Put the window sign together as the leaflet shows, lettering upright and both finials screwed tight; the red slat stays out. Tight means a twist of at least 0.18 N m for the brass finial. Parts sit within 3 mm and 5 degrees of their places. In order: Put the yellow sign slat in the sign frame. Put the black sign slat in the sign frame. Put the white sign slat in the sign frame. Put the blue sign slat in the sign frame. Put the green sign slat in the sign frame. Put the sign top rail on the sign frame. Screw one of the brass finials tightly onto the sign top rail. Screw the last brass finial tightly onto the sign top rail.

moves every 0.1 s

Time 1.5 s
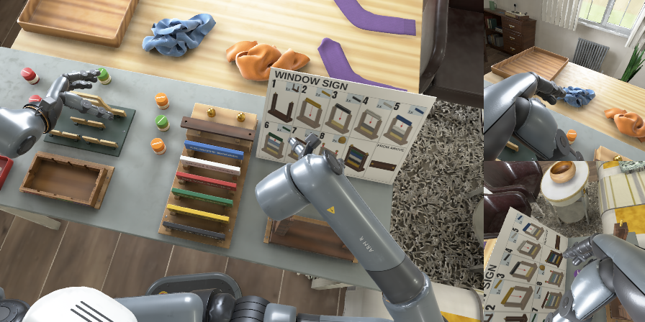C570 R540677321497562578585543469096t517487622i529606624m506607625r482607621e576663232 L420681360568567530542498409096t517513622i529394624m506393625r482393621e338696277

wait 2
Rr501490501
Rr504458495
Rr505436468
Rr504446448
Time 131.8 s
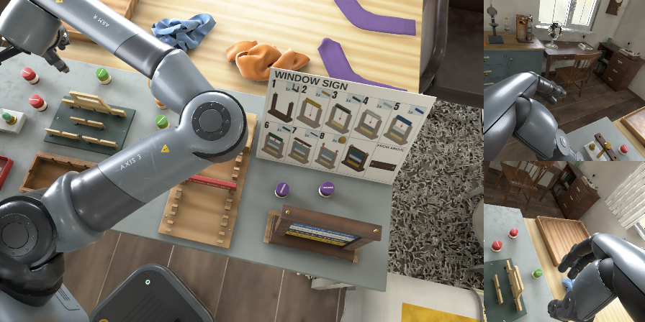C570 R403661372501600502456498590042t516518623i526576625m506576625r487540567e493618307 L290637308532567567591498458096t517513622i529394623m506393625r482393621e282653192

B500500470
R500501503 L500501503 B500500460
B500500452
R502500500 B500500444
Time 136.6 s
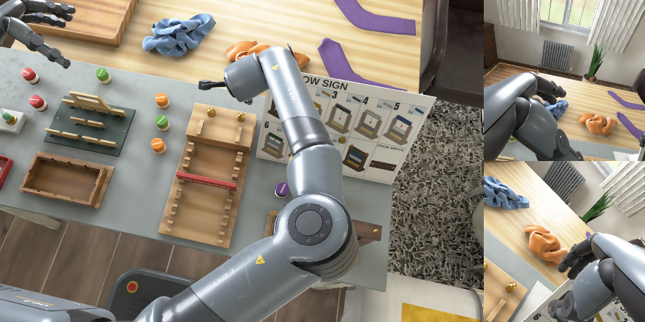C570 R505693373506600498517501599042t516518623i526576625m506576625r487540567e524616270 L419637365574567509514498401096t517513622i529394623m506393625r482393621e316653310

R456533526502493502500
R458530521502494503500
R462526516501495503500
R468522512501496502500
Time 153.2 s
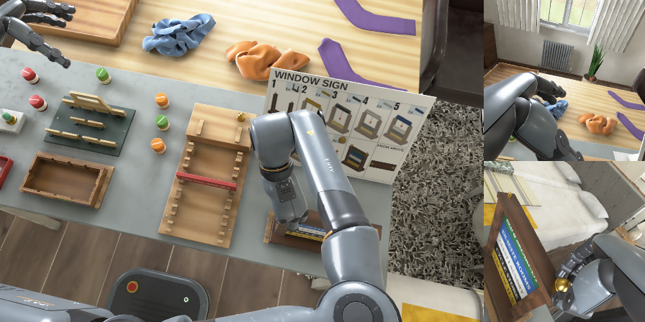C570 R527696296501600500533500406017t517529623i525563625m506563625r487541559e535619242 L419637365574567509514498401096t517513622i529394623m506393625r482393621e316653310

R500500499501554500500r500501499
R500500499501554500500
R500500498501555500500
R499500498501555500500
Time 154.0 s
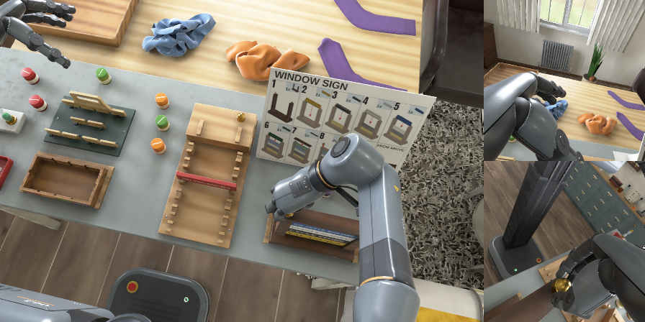C570 R527696296501600499402501482017t516529623i525563625m506562624r487542557e536617226 L419637365574567508513498401096t517513622i529394623m506393625r482393621e316653310

R499500499502555500500
R499500499501555500500
R499500499501554500500e483481458
R499500499502550500500
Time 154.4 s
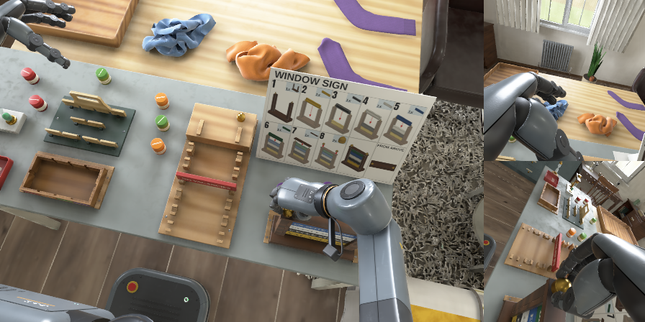C570 R527696296500600499419501559017t516529623i525563625m506563624r487542557e530610209 L419637365574567508513498401096t517513622i529394623m506393625r482393621e316653310

R499499499502532500500
hold
hold
hold
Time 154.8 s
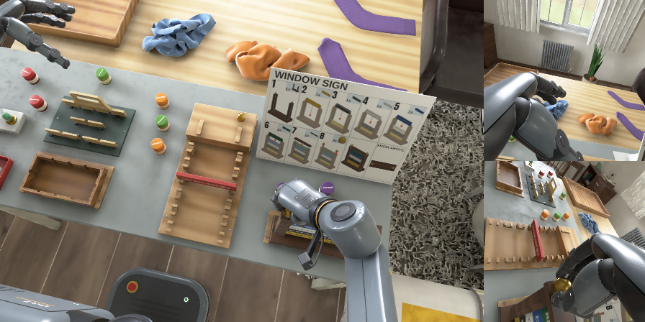C570 R527695296500600500439500579017t516529623i525563625m506563624r487542557e527607204 L419637365574567509513498401096t517513622i529394623m506393625r482393621e316653310

hold
R499500499500498499500t501508498i500496499m500496499
R499500499500495500500t500501500i500499500m500499500
R499500500500489500500t500499500i500501500m500501500
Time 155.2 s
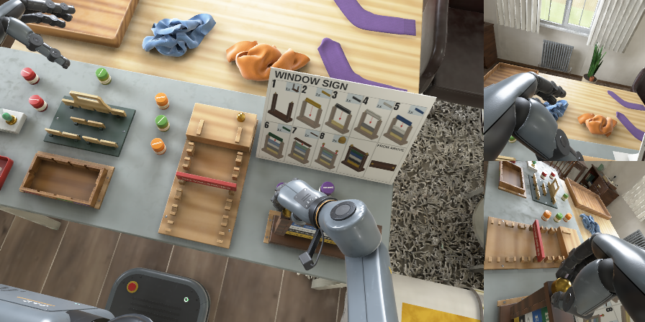C570 R527696296500600501437500578018t516529623i525563625m506563625r487542557e528607204 L419637365574567509513498401096t517513622i529394623m506393625r482393621e316653310

R500500500500481500500t500499500i500502500m500502500
R500500500499467500500t500498500i500502500m500502500
R500500499499454500500t500498500i500503500m500503500
R501501500499449500500t500493500i501507500m500508500r500499503
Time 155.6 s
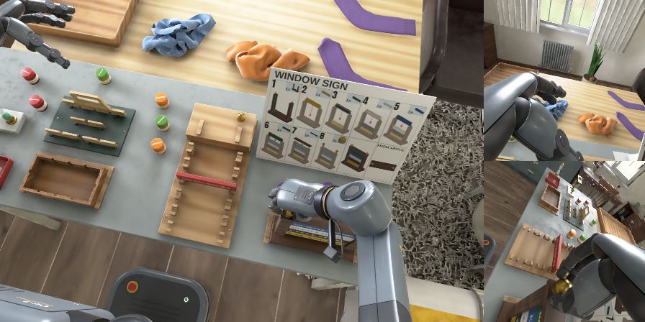C570 R527695295500600501409500541023t516526624i525566625m506566625r487542557e532612213 L419637365574567509513498401096t517513622i529394623m506393625r482393621e316653310

R501501501499448500500m500507500r500499505
R500500501499447500500t501496500r500498506e508513540
R500499501499447499500t501500500m500501500r500499506
R500498501499448499500r500500505
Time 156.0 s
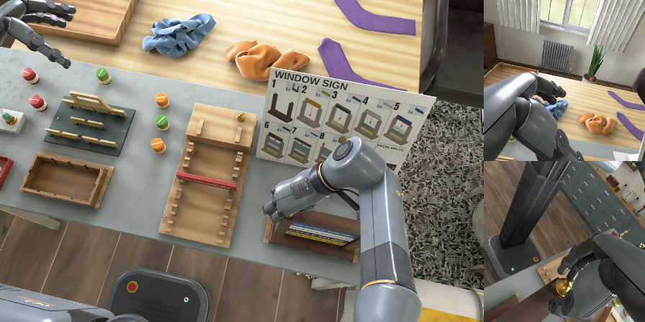C570 R527695296500600501406500465035t517521624i526572625m506573625r487540563e536617229 L419637365574567509514498401096t517513622i529394623m506393625r482393621e316653310

R500500500499448499500r500500503
R500500501499448499500
R500500501499448499500
R500499501499447499500
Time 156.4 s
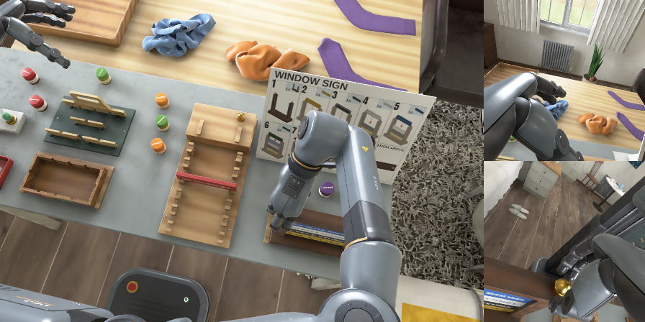C570 R527696296500600501457500410034t517522624i526572625m506572625r487540566e536620240 L419637365574567509514498401096t517513622i529394623m506393625r482393621e316653310

R500499501499447499500
R499499501499447499500
R499499500500448499500
R500500500500448499500
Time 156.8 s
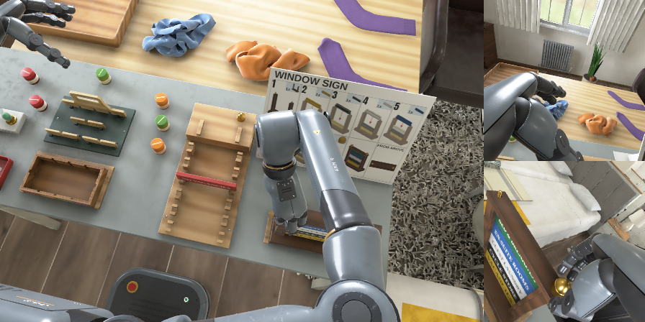C570 R527696296500600500533500406034t517522624i526572625m506572625r487540566e535618241 L419637365574567509513498401096t517513622i529394623m506393625r482393621e316653310

R500500501500448500500
R499499500499448500500
R499499500500448499500
R499499500500448499500
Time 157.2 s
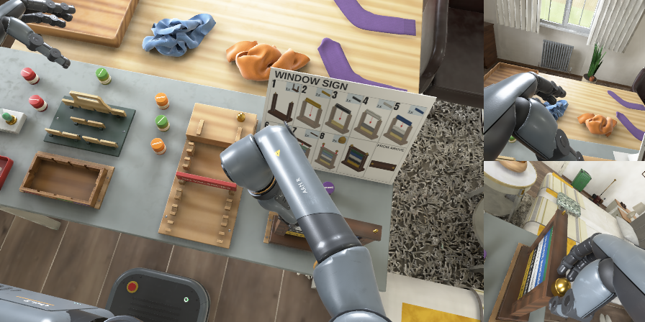C570 R527696296501600500590500456034t517522624i526572625m506572625r487540566e535615232 L419637365574567508513498401096t517513622i529394623m506393625r482393621e316653310

R499500499500448500500
R499500499500448500500
R499500499500448500500
R499500499500448500500e482491446
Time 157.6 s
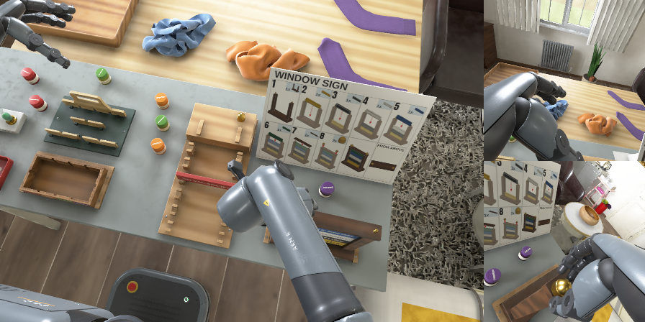C570 R527696296501600500597499523034t517522624i526572625m506572625r487540566e531610213 L419637365574567508513498401096t517513622i529394623m506393625r482393621e316653310

R499499498500451500500
R499499499501469501500
hold
R501500501
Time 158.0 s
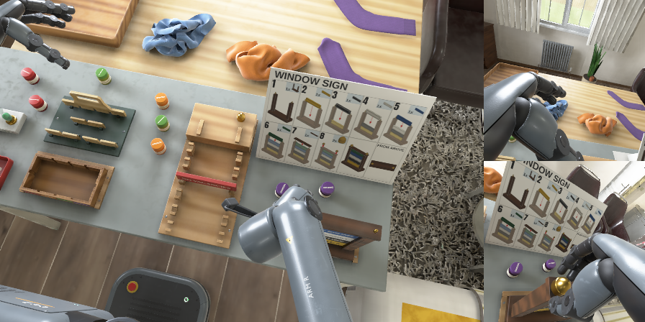C570 R526695296501600500570499572034t517522624i526572625m506572625r487540566e526608200 L419637365574567509513498401096t517513622i529394623m506393625r482393621e316653310

hold
Rt500503500i500496500m500496500
R500500500500502500500t500505500i499494500m500494500
R500500500500504500500t500505500
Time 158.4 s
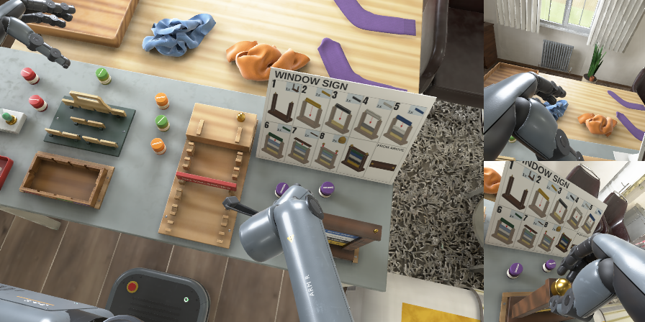C570 R527695296501600501570499571031t517523624i526571625m506571625r487540566e526608200 L419637365574567508513498401096t517513622i529394623m506393625r482393621e316653310

Rt500505500i499494500m500494500
R500500501500502500500t500504500i500495500m500495500
R500500501500505500500t500504500
R500500500500510500500t500506499i500496499m500497499
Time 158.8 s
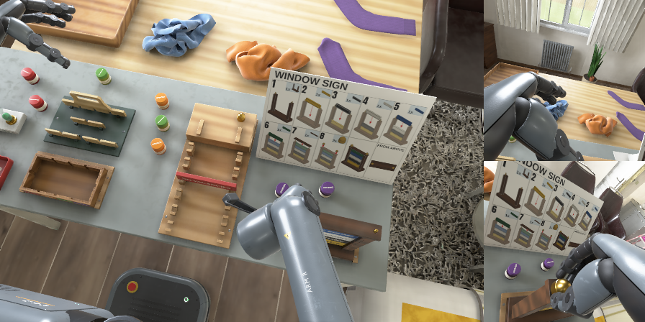C570 R527695296501600501575499567020t517527624i525564625m506564625r487540566e527608201 L419637365574567509513498401096t517513622i529394623m506393625r482393621e316653310

R500501500500520500500t502518494i499492497m500492496r500500498
R500501500500531500500t503524491i499488496m500488494r500500497
R501500501500543500500t503519494i499491497m500490496
R501500501500551500500t502519494i499489497m500490496r500500497
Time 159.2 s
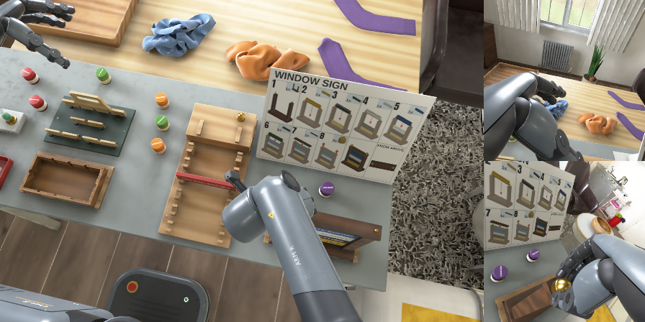C570 R527696296500600501596500529017t517530623i525563625m506563624r487540564e532610213 L419637365574567509514498401096t517513622i529394623m506393625r482393621e316653310

R501500501500554500500r500500497
R501500501500555500500t502518494i499490497
R501500500499555500500t503517495i499491497m500491497r500500497e503509544
R500500500499555500500t503516495i499492497
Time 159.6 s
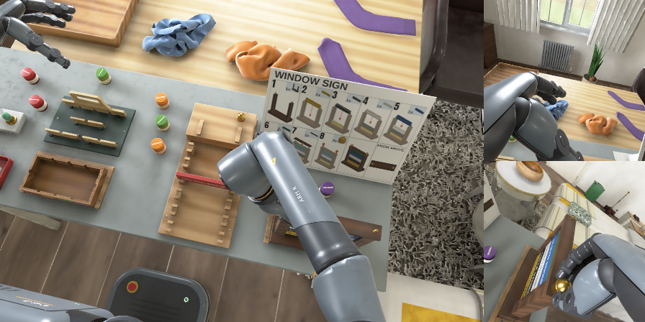C570 R527696296500600501587500451017t516529623i525562625m506563624r487540561e535615233 L419637365574567509514498401096t517513622i529394623m506393625r482393621e316653310

R500500500500555500500t503515496i499492498m500492497r500501497
R500500500500555500500i499492498
R500500499500555500500t503514496r500501498
R500501499501555500500m500492497r500501499
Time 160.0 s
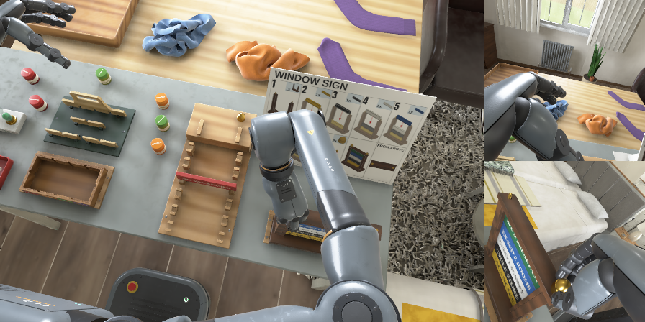C570 R527696296501600500523499403017t517529623i525563625m506563625r487541558e535619242 L419637365574567509513498401096t517513622i529394623m506393625r482393621e316653310

R500501499501554500500t502513497i499493498m500493498r500501499e501503498
R500500500501554500500r500501499
R500500500501555500500m500494498r500501499
R500501499501555501500t501512497
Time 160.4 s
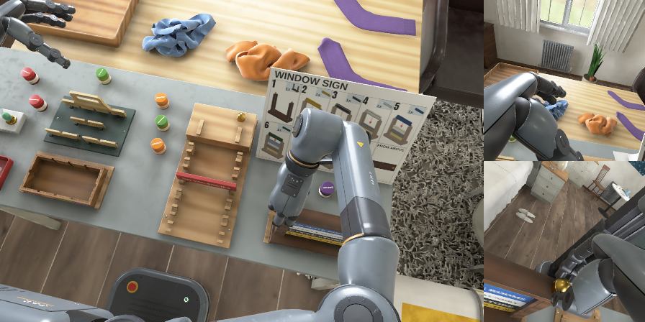C570 R527695296501600499445500416017t517529624i525563625m506563625r486542556e536620239 L419637365574567509513498401096t517513622i529394623m506393625r482393621e316653310

R500501499501554501500t501511497i499494498
R499501500501554500500t501510497m500495498
R499501500501554499500t501509498
R500501499502554500500
